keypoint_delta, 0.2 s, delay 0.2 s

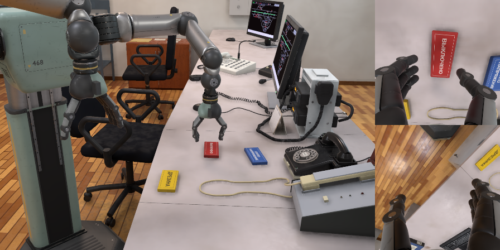R -252 367 892, 0 100 0, 75 0 66, 126, tips 0 -75 145, 23 74 147, 0 74 147, -23 74 147. L 89 596 1350, 0 100 0, 100 0 -6, 76, tips 0 48 145, 23 -46 147, 0 -46 146, -23 -46 146. Camera 666, 0 38 93, 100 0 0

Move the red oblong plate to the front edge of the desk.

R500500500500500499500500499 L509500512504499500495499501t500501500i500500500m500500500r500500500
